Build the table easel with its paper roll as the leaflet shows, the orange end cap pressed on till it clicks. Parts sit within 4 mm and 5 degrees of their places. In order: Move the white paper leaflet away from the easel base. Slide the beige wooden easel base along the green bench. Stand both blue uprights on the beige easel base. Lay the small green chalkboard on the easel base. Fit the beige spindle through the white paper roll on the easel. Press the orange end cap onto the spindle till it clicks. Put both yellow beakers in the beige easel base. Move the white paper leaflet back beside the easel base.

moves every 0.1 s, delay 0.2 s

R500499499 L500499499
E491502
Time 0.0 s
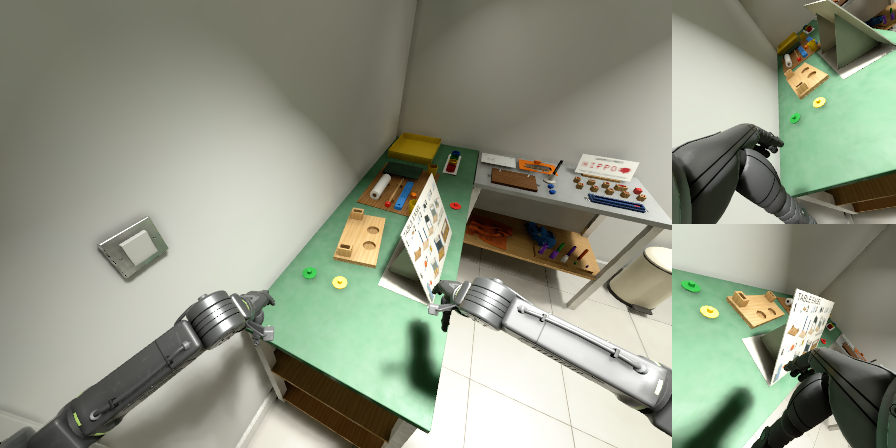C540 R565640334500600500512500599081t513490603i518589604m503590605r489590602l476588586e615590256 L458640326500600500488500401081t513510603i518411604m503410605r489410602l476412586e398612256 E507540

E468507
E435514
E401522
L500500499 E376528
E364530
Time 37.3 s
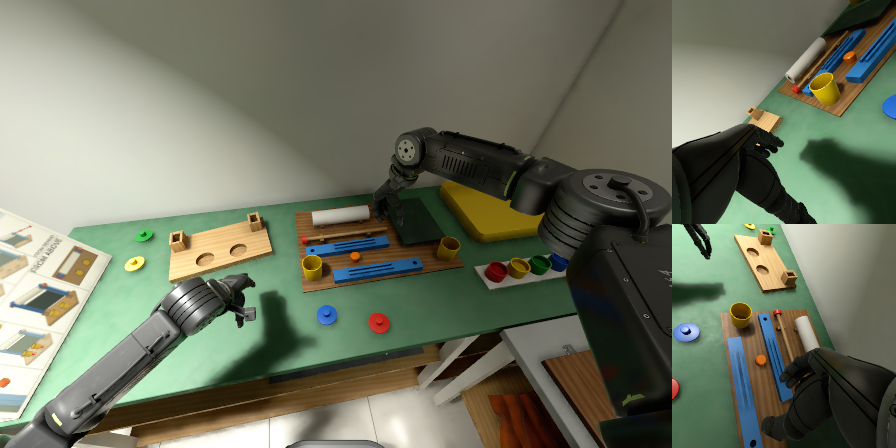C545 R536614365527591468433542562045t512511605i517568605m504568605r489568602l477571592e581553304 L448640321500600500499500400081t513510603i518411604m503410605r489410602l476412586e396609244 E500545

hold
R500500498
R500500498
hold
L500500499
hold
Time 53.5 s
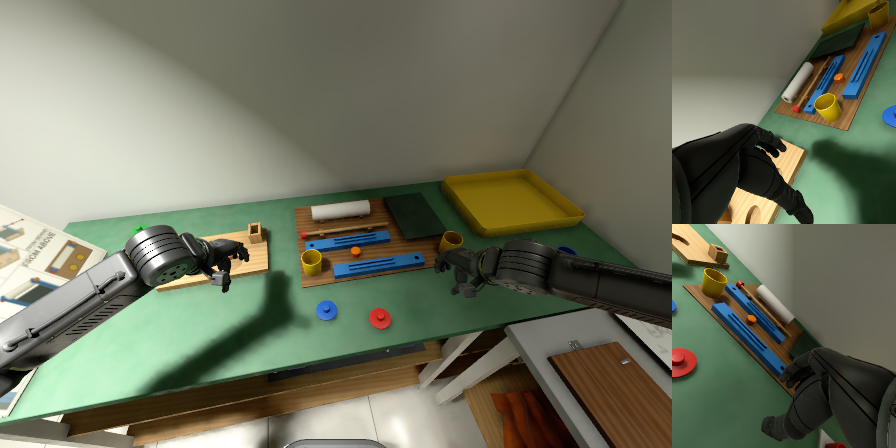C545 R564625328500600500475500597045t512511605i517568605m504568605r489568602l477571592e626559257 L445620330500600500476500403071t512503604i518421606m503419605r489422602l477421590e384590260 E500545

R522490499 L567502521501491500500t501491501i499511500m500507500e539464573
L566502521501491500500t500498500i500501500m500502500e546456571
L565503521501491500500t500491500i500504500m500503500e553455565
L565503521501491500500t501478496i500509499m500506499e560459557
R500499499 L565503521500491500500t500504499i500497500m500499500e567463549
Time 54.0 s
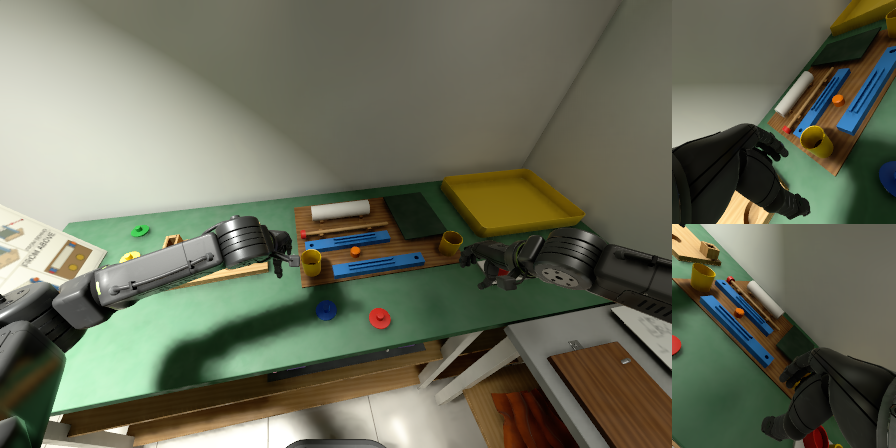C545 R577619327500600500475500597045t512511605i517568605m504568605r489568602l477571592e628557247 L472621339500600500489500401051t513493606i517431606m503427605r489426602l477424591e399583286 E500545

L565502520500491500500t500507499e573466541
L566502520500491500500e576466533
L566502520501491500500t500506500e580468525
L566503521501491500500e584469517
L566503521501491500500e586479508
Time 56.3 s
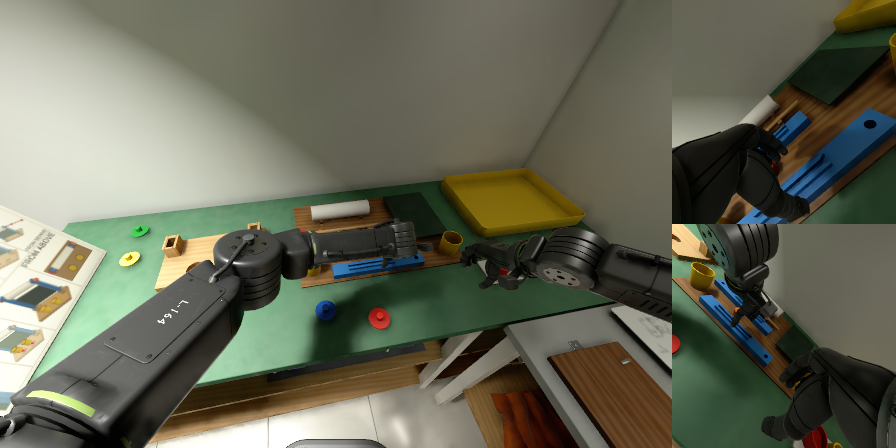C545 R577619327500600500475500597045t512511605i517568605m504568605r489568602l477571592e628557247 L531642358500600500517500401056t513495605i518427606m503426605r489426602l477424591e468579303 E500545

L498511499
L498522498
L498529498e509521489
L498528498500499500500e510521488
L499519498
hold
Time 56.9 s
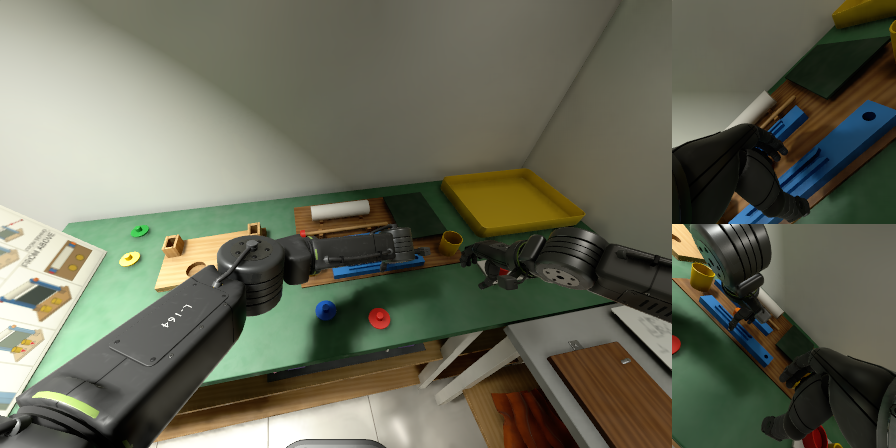C545 R576619327500600500475500597045t512511605i517568605m504568605r489568602l477571592e628557247 L531646358500600500517500401056t513495605i518427606m503426605r489426602l477424591e469582302 E500545

L499503499
hold
hold
hold
Lt500496500i500504500m500505500r500505500l500506500
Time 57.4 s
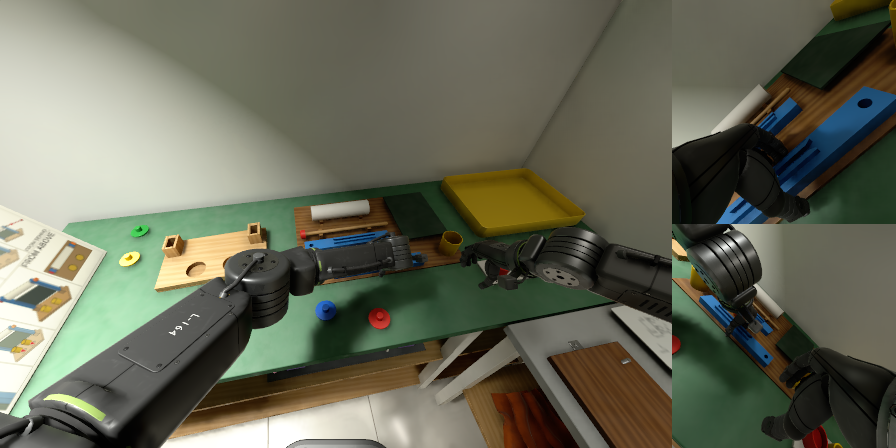C545 R576619327500600500475500597045t512511605i517568605m504568605r489568602l477571592e628557247 L531652358500600500518500402056t513495605i518427606m503426605r489426602l477424591e470586300 E500545

hold
Lt500496500m500505500r500505500l500506500
Lt500496500i500504500m500505500r500505500l500505500
Lt500496500i500504500m500505500r500505500l500506500
Lt500496500i500504500m500505500r500505500l500506500
Lt500496500i500505500m500505500r500505500l500506500
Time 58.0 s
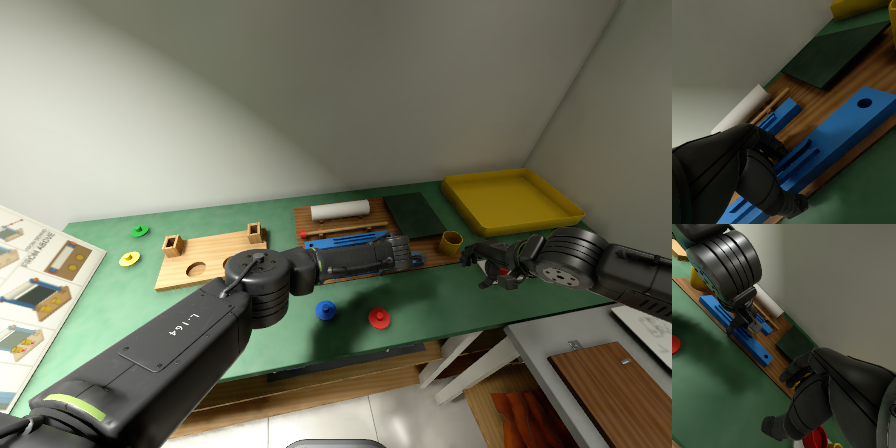C545 R576619327500600500475500597045t512511605i517568605m504568605r489568602l477571592e628557247 L531652358500600500518500402047t513491605i518431606m503432605r489431602l477431592e470586300 E500545

Lt500496500i500505500m500505500r500505500l500506500
Lt500496500i500506500m500505500r500505500l500506500
Lt500495500i500506500m500505500r500505500l500505500
Lt499500500i500506500m500500499r500505500l501500500
Lt500498500i500502500m500501500r500501500l501500500
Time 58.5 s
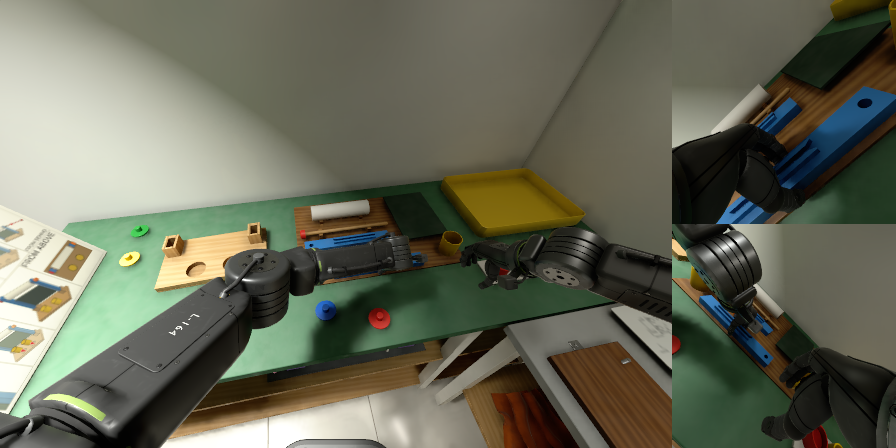C545 R576619327500600500475500597045t512511605i517568605m504568605r489568602l477571592e628557247 L531652358500600500518500402035t513486605i518438606m503439606r489439602l477441592e470586300 E500545

Lt500488498i500505499m500503499r500502499
Lt501478495i500508498m500506499r500503499
Lt502472492i500512496m500507498l500501500
hold
Li499514496m500509498
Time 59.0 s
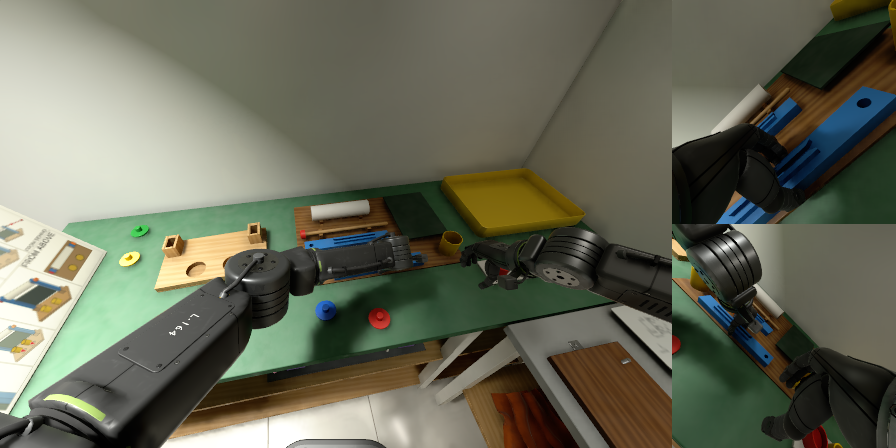C545 R576619327500600500475500597045t512511605i517568605m504568605r489568602l477571592e628557247 L531652358500600500518500402031t513485605i518441606m503441605r489441602l477442592e470586300 E500545

hold
Lr501504499
Li500515496
hold
hold
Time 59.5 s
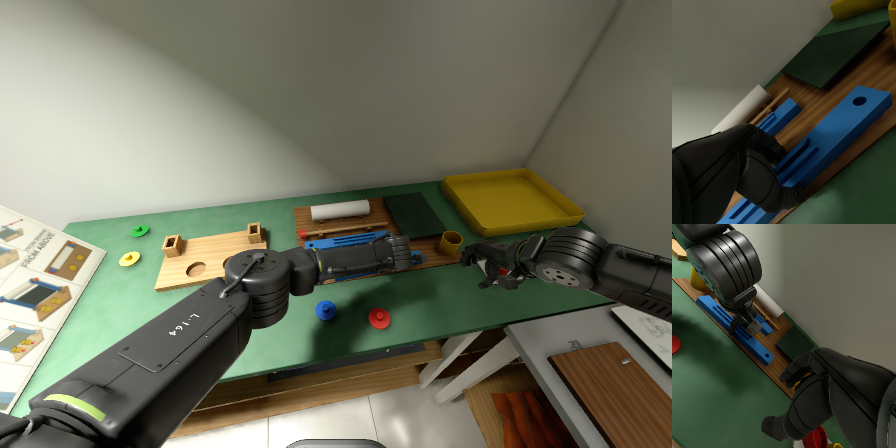C545 R576619327500600500475500597045t512511605i517568605m504568605r489568602l477571592e628557247 L531652358500600500518500402030t514484605i517441605m503441606r489441602l477442592e470586300 E500545

Lt502474493i500511498m501508497l500501500
hold
hold
Lt501475493i499511497
Lt500475493i499512497
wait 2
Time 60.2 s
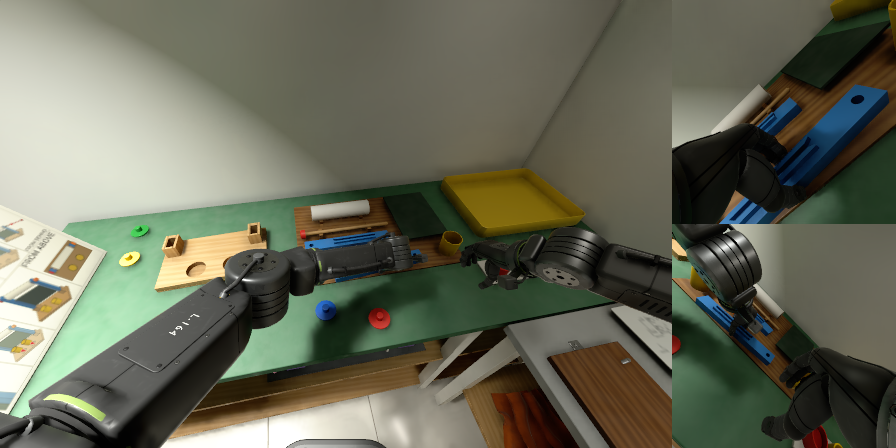C545 R576619327500600500475500597045t512511605i517568605m504568605r489568602l477571592e628557247 L531652358500600500518500402030t515484605i518440606m504441606r490442602l477443592e470586300 E500545

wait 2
Rt500498500i500502500m500502500r500502500l500501500 L499484499
L499469499
Rt500499500 L499452499
L496444499500500498500
L482444496500501492500e457475518
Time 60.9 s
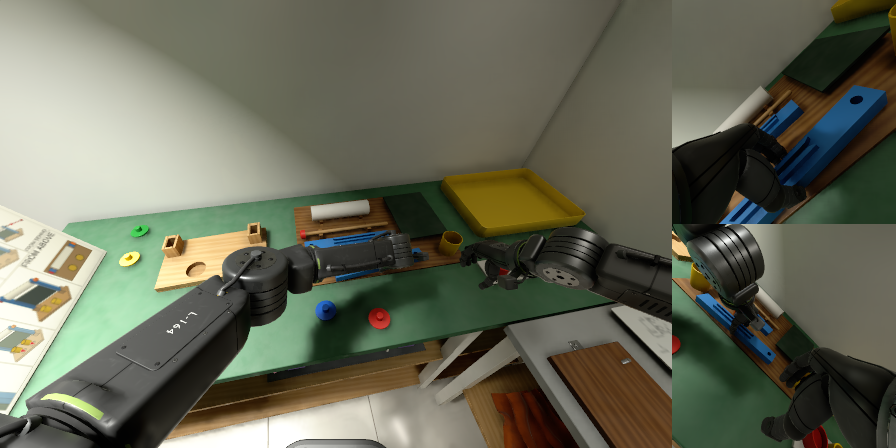C545 R576619327500600500475500597047t512509605i517569605m504569605r489569602l477571592e628557247 L531649358500600500518500402030t515484605i517440606m503441605r490442602l477443592e469585300 E500545

R497499500 L465449492501502485500e430479517
R487500507 L448455489502502478500e407486510
R474501516 L438460486502503473500e396495497
R461502527500501500500 L433462485502503470500e393500483
R452503534 L432463484502503469500e396502470
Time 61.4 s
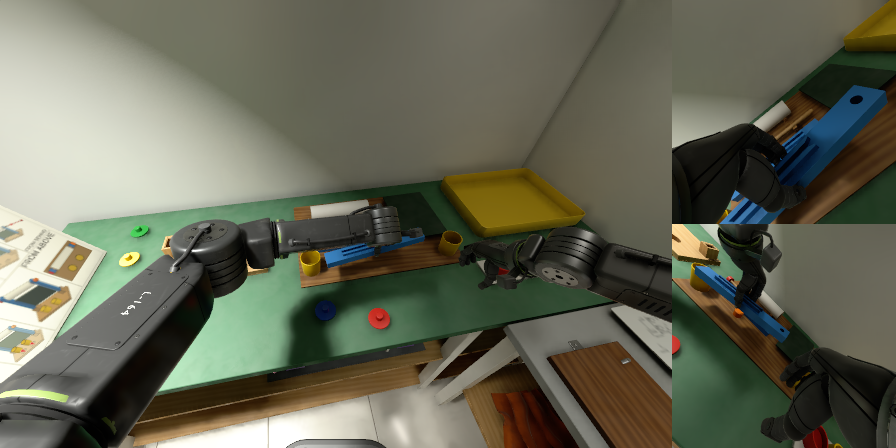C545 R575619328500600500475500597048t512509605i517570605m504570605r489570602l477572592e627557248 L523629356513599501517499401030t515484605i517440606m503441605r490442602l477443592e449577307 E500545

R446503538501502500500 L432464484502503469500e401501459
R443503540e464502567 L432464484503503469500e408498450
R441503541501502500500e459502565 L432465484503503469500e416495443
R440503541501502500500 L433465484503503469500e425491438
R440503541501502500500 L433466484502503469500e434485436
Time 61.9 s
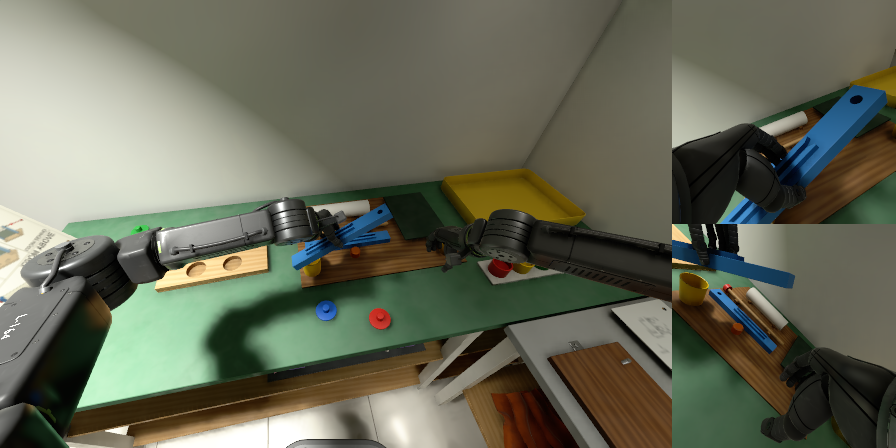C545 R558621341500600500476500597048t512509605i517570605m504570605r489570602l477572592e620558270 L499614351552586503512496401030t515484605i517440606m503441605r490442602l477443592e409577296 E500545

R442503540501502500500 L435467485502503470500e444479437
R449503535 L443472487502502473500e457476446
R457502530 L452478489503502477500e469478456
R464502526501501500500 L459483490502501480500e478482464
R468502524 L462487492502501481500e484492468
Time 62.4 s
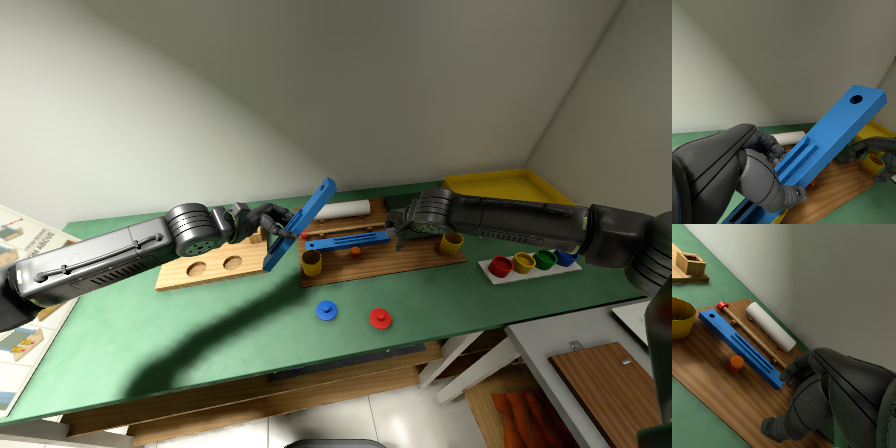C545 R536622358500600500479500598048t512509605i517570605m504570605r489570602l477572592e601559292 L475601345581558502506495400030t515484605i517440606m503441605r490442602l477443592e384571272 E500545

R469502522501501500500 L464490493502500482500e489508469
R469502522 L464493494502500483500
R469501522501501500500 L465495493502500483500
R466505525 L461497491502502481500
R461512528501502500500 L455500490503502477500e504540467
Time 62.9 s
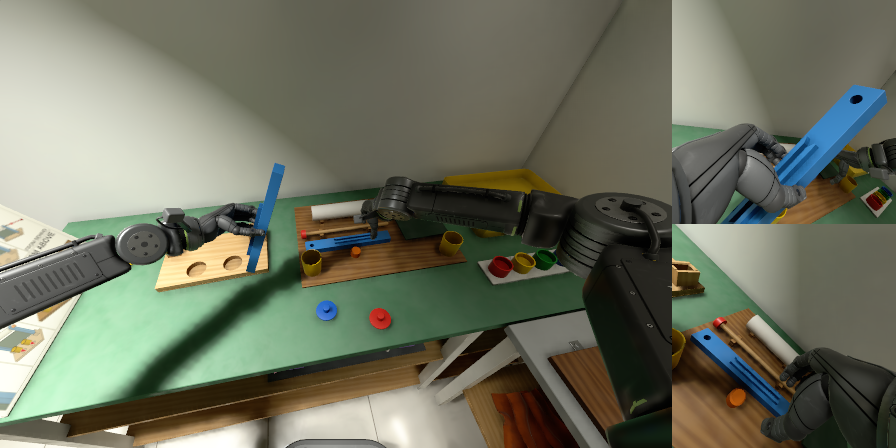C545 R522623368500600500480500598048t512509605i517570605m504570605r489570602l477572592e587561301 L460595342594535501503496400030t515484605i517440606m503441605r490442602l477443592e376569258 E500545

R465524525 L453502490504502476500e508543468
R475537517 L456503490503501478500e511541473
R487541509 L468502491503500484500
R496541503 L483501494
R500531500
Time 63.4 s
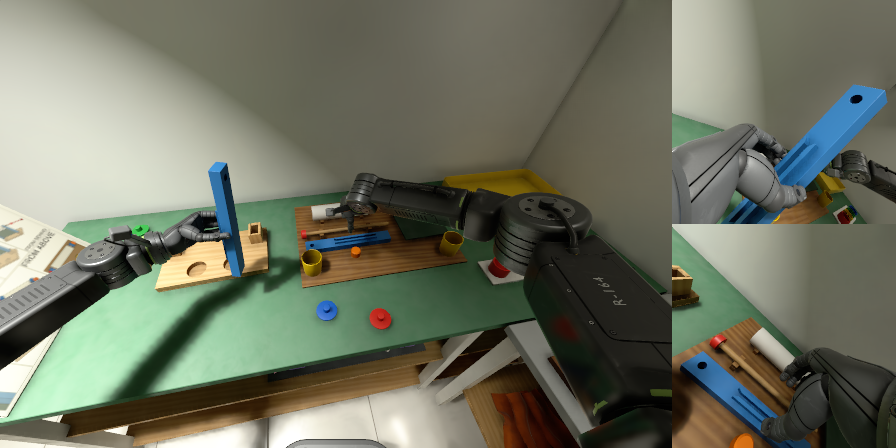C545 R509630378501600500481500598048t512509605i517570605m504570605r489570602l477572592e569566307 L444595339600508500500499400030t515484605i517440606m503441605r490442602l477443592e378583245 E500545

hold
hold
hold
hold
hold
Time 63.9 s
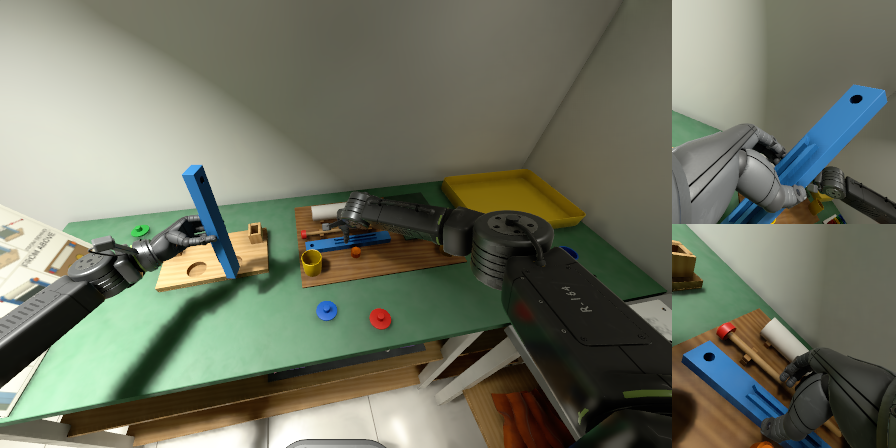C545 R507641379501600501481499598048t512509605i517570605m504570605r489570602l477572592e564573306 L439595338600500500500500400030t515484605i517440606m503441605r490442602l477443592e379588243 E500545

hold
hold
R503499499 L502499498
L503499498
hold
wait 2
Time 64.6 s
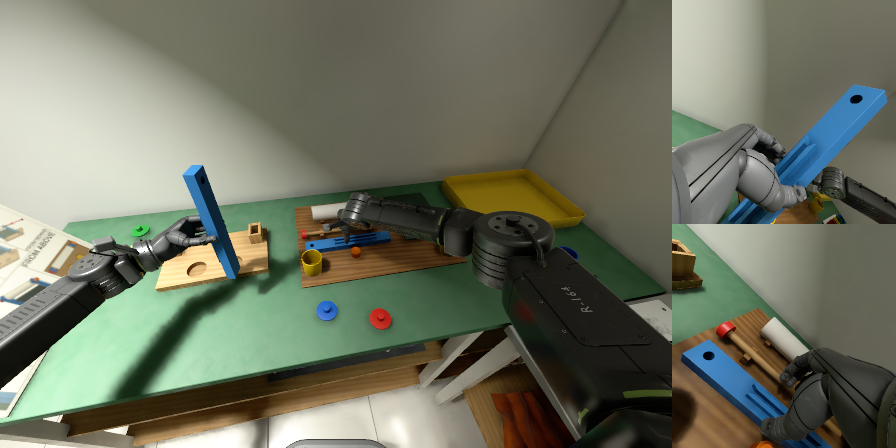C545 R507642379501600501482499598048t512509605i517570605m504570605r489570602l477572592e564573306 L439595338600500500500500400030t515484605i517440606m503441605r490442602l477443592e379588243 E500545

hold
R502511499499500501500
R502523499
R502530498
R501529498
R501520498
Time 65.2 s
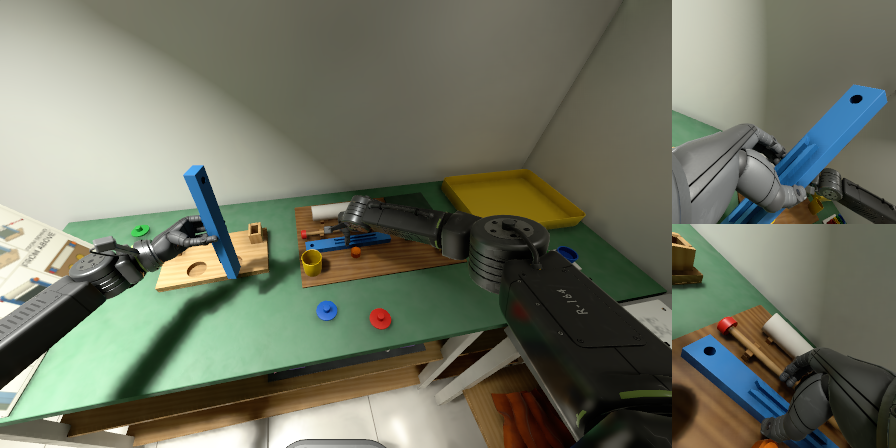C545 R508646379500600500482500598048t512509605i517570605m504570605r489570602l477572592e564575306 L439595338600500500500500400030t515484605i517440606m503441605r490442602l477443592e379588243 E500545

hold
hold
R501501499
Rm499501500
hold
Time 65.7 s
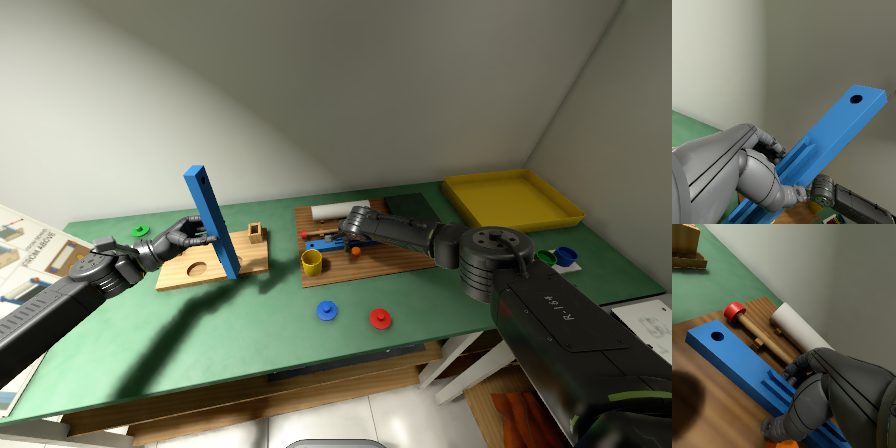C545 R508652379500600500482500598048t512509605i517570605m504569605r489570602l477572592e561580305 L439595338600500500500500400030t515484605i517440606m503441605r490442602l477443592e379588243 E500545

Rt500505500i500495500m500495500r500495500l500495500
hold
Rt500505500i500495500r500495500l500495500
Rt500504500i500495500m500495500r500495500l500495500
Rt500504500i500495500m500495500r500495500l500495500
Rt500504500i500495500r500495500l500495500
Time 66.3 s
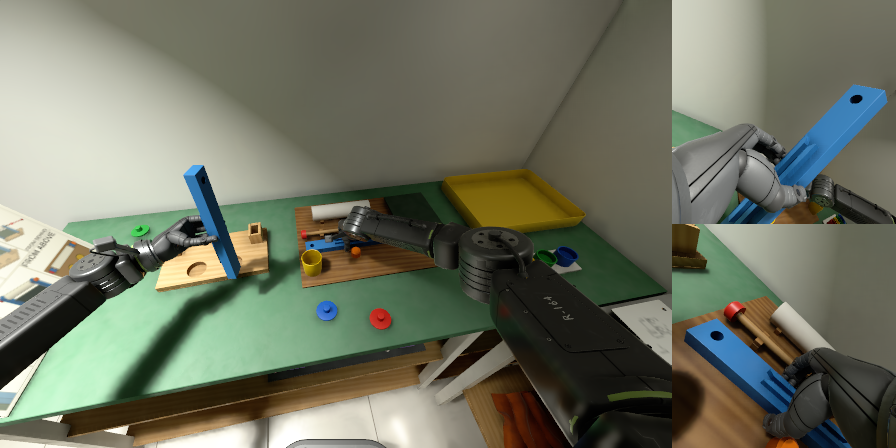C545 R508653379500600500481500598038t512514605i517565605m504564605r489565602l477566592e561580305 L439595338600500500500500400030t515484605i517440606m503441605r490442602l477443592e379588243 E500545

Rt500499500i500495500m500501500r500495500l500495500
Rt500505499i500499500m500499500r500495500
Rt501515497i500495499m500497499r500499500
Rt502525493i500491497m500494498r501498499
Rt502525493i500490497m500494498r501497499
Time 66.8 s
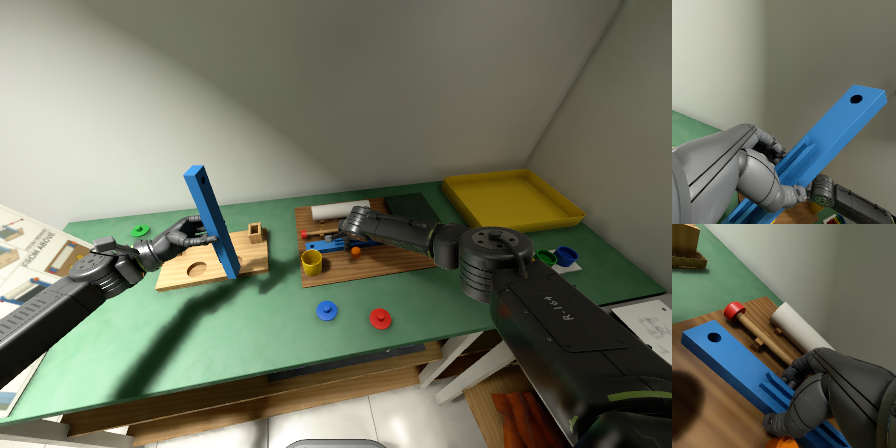C545 R508652379500600500481500598034t512514605i517560605m504562605r489560602l477559592e561580305 L439595338600500500500500400030t515484605i517440606m503441605r490442602l477443592e379588243 E500545

Rt502525493i500488497m500493498l500498500
Rt501524493i500487497m500492498
hold
hold
Rt502524493i500489498m500493498
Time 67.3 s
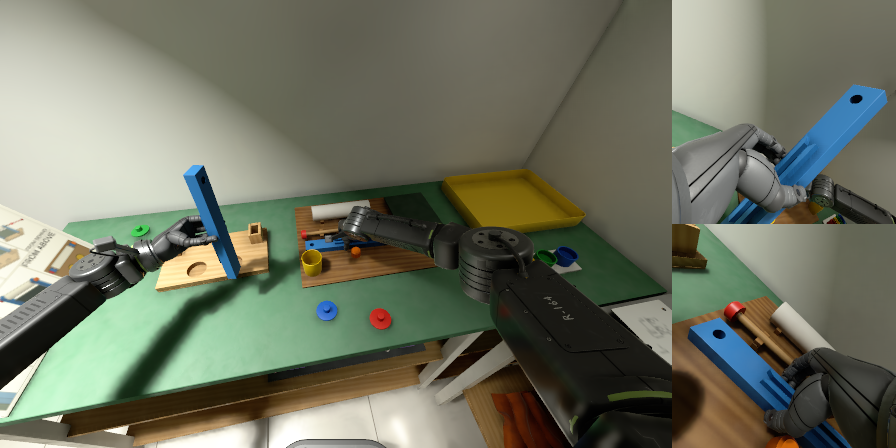C545 R508653379500600500481500598031t514517604i518561605m503560605r490560602l477559592e561580305 L439595338600500500500500400030t515484605i517440606m503441605r490442602l477443592e379588243 E500545

hold
Rt501524493
Rt500524493
Rt498524493
hold
hold
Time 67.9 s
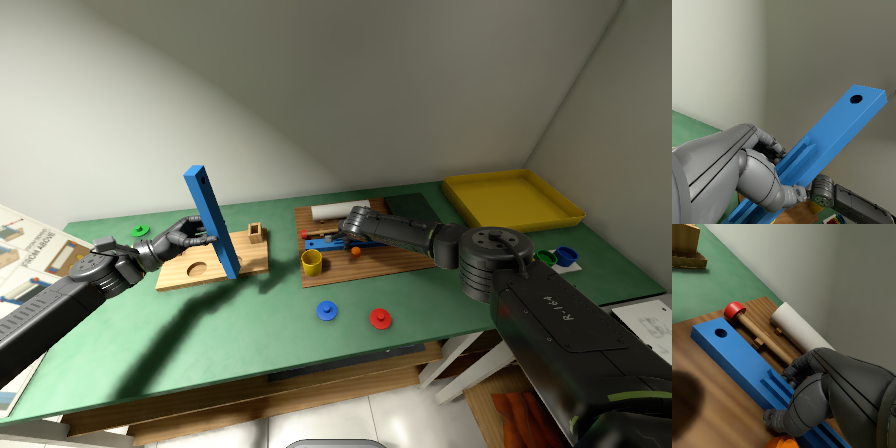C545 R508653379500600500481500598031t515518604i518561605m503560605r490560602l477558592e561580305 L439595338600500500500500400030t515484605i517440606m503441605r490442602l477443592e379588243 E500545

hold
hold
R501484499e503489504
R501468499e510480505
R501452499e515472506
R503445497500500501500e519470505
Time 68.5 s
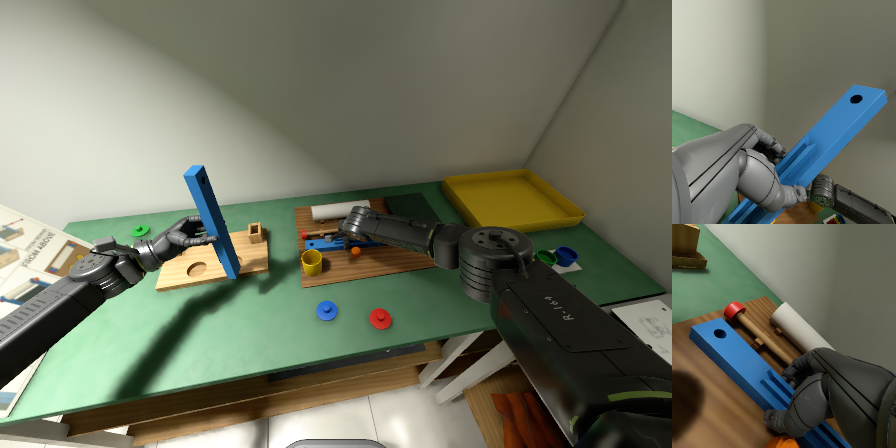C545 R508652379500600500482500598031t514517604i518561605m503560605r490560602l477558592e561579305 L439595338600500500500500400030t515484605i517440606m503441605r490442602l477443592e379588243 E500545

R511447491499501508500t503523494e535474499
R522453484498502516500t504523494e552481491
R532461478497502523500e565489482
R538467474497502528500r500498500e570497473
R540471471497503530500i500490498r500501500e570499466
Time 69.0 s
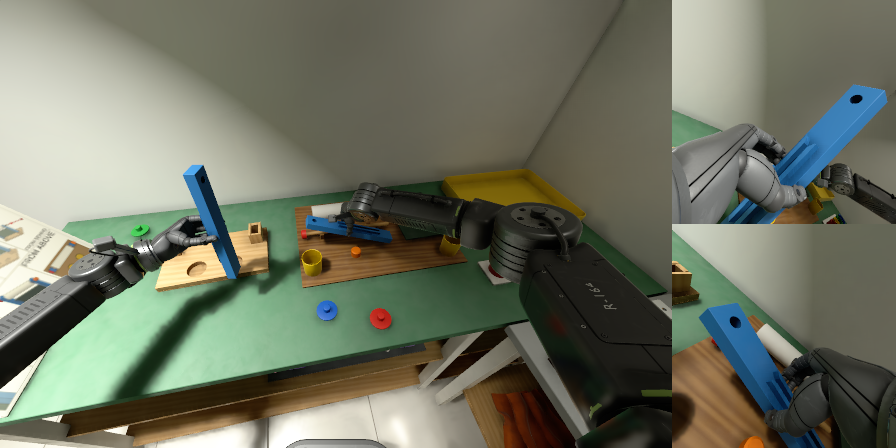C545 R510633377493600500482499598031t514518604i518561605m503561605r490559602l477558592e573568306 L440595338600500500500500400030t515484605i517440606m503441605r490442602l477443592e379588243 E500545

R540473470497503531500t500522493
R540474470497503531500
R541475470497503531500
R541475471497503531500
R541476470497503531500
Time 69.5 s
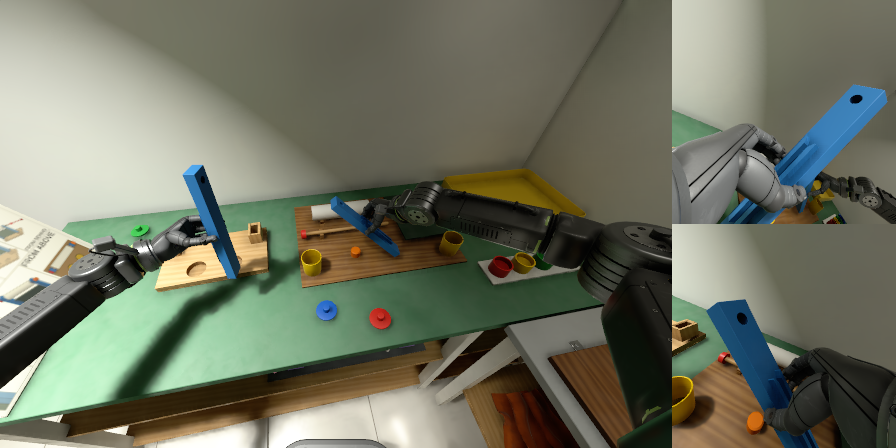C545 R523621367456590497487497599031t514519604i519562606m503561605r490559602l477558592e599568293 L439595338600500500500500400030t515484605i517440606m503441605r490442602l477443592e379588243 E500545

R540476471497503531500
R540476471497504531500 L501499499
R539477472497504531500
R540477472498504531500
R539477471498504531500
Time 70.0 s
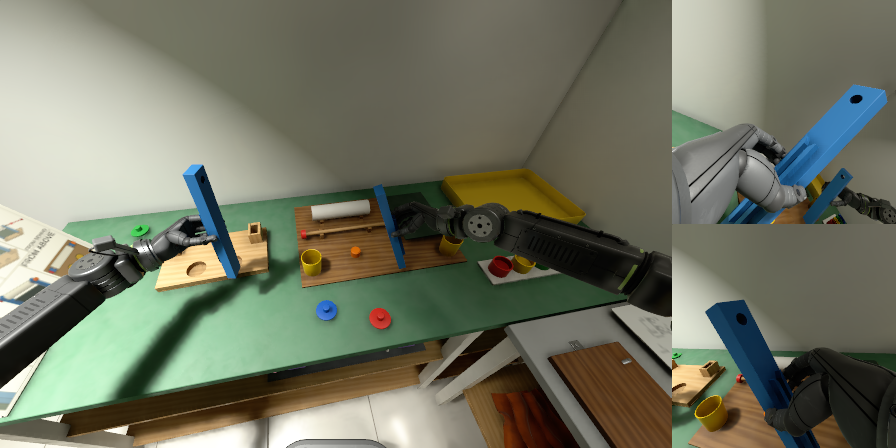C545 R537611355423563496492497600031t514519604i519563606m503562605r490560602l477558592e616570274 L439595338600500500500500400030t515484605i517440606m503441605r490442602l477443592e379588243 E500545

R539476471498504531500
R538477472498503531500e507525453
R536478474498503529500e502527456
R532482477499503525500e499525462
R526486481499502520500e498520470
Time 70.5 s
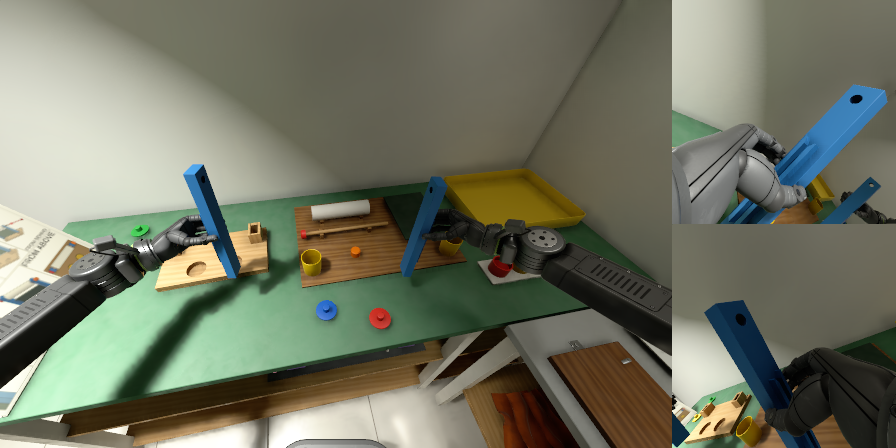C545 R551601344404527499498499600031t513519604i519563606m503562605r490560602l477558592e623579254 L439595338600500500500500400030t515484605i517440606m503441605r490442602l477443592e379588243 E500545

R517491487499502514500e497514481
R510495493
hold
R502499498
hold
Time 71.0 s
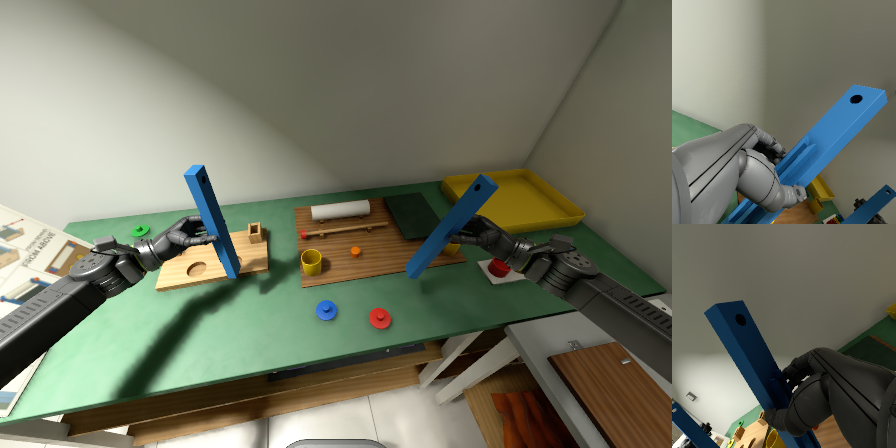C545 R560595338400501501501500600031t513519604i519563606m503562605r490560602l477558592e622586243 L439595338600500500500500400030t515484605i517440606m503441605r490442602l477443592e379588243 E500545

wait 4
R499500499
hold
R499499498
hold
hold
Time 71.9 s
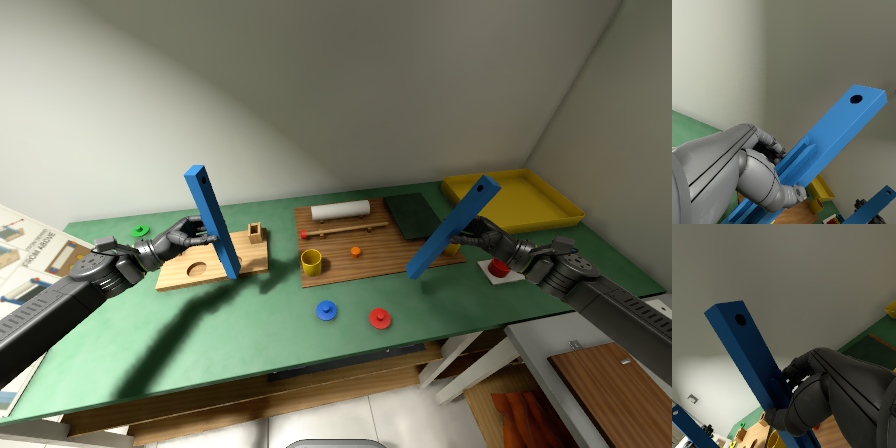C545 R560595338400500502502500600031t513519604i519563606m503562605r490560602l477558592e622587242 L439595338600500500500500400030t515484605i517440606m503441605r490442602l477443592e379588243 E500545

R500499499
hold
B500503501
B501513503
B501527506
B502540509
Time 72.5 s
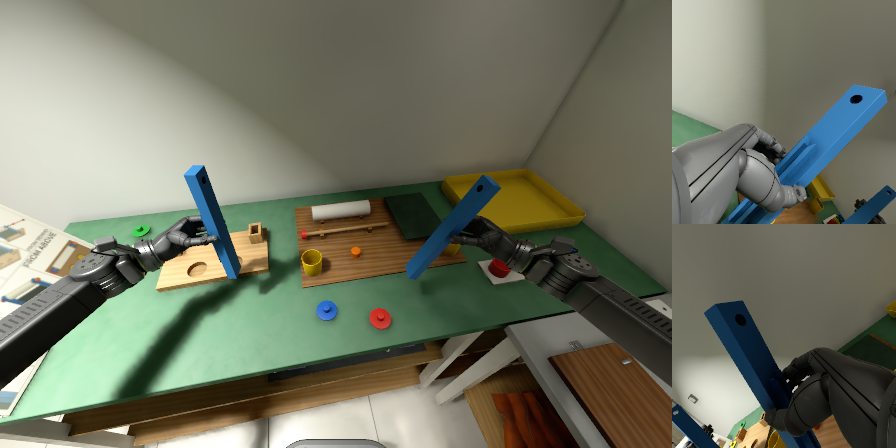C545 R560595338400500502502500600031t513519604i519563606m503562605r490560602l477558592e622587242 L439595338600500500500500400030t515484605i517440606m503441605r490442602l477443592e379588243 E500545

B502551512
B502558514
B502561515
B503561515
B503557514
